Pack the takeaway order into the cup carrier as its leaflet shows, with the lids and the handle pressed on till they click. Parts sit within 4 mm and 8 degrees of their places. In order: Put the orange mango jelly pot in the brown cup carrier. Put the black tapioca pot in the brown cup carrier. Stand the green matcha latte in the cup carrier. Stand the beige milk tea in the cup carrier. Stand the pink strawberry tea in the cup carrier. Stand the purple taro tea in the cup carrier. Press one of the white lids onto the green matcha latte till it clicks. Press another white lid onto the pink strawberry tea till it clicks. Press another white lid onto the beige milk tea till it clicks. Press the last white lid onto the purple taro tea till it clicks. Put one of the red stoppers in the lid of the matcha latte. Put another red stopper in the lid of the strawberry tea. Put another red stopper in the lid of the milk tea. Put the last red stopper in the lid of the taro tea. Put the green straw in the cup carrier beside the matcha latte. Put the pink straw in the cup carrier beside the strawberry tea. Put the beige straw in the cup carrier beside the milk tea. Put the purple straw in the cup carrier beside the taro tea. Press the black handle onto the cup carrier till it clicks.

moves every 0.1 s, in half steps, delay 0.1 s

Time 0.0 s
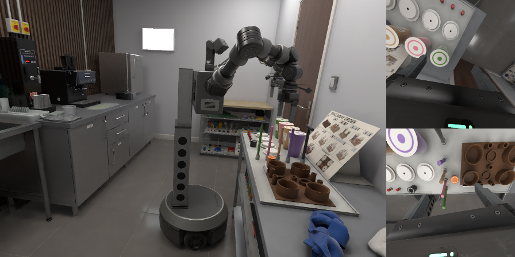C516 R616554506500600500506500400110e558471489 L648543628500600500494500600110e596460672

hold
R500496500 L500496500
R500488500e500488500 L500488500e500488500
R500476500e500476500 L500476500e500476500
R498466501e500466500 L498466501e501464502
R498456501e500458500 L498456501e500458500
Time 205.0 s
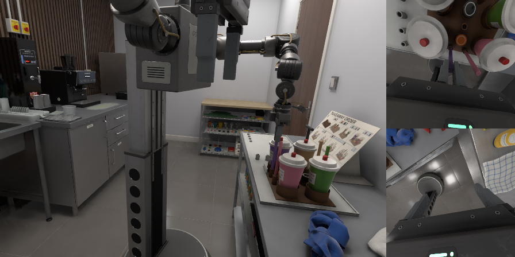C516 R510504333500600500460500408110e450422343 L594571467500600500485500401011e609470517

hold
hold
L501500502500500500519
hold
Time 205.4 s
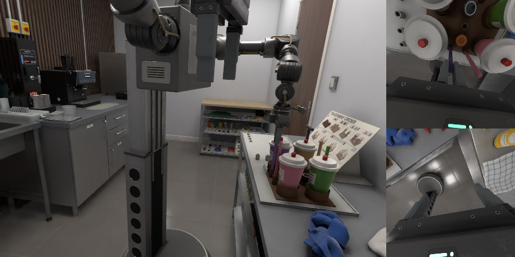C516 R509504333500600500460500408110e450422343 L594573467500600500485500401017e609471516

hold
hold
L498484501
L498454501
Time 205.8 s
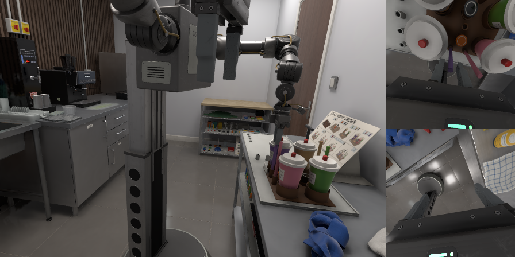C516 R510504333500600500460500408110e450422343 L594573467500600500485500401030e609471517

L507432505500496500500
L519428515500488500500
L531442524500478500506
L537464528500468500500e504468541
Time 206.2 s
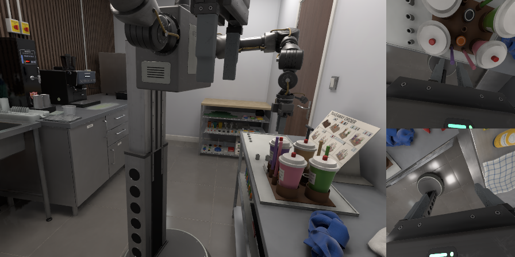C516 R509504332500600500460500408110e450422343 L596560469500600500490500400030e609463520

L546484535501462502500
L552494538501460502500
L559494543500460500500
L564496547500458500500
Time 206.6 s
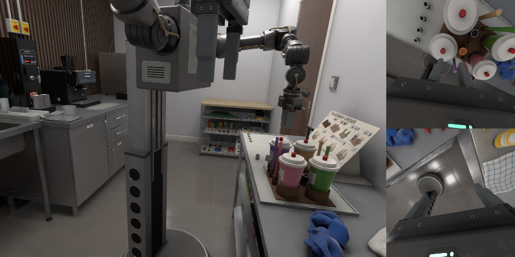C516 R510504333500600500460500408110e450421343 L606556476500600500517500401036e610459529

L560496545500458500500
L550498539500460500500
L544498531500460500500
L541498530500460500500
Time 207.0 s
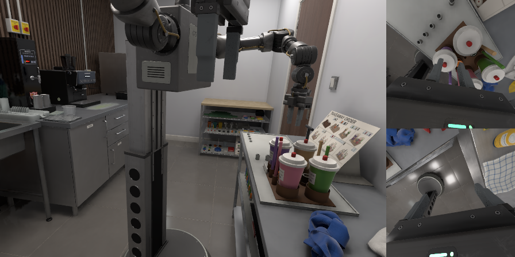C516 R510504333500600500460500408110e450421343 L617555485499600499545500411036e611460539

L541498530502460499500
L545498533502460499500
L548498535500458500500
L549498537500458500500e499500523
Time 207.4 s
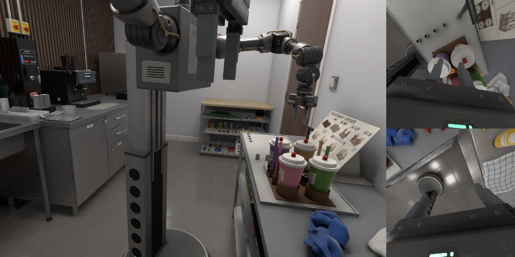C516 R509504333500600500460500408110e450421343 L626555491500600500568500427036e611461544

L550500539500460500500
L552498538500460500500
L549500537500460500500
L544500531500460500500
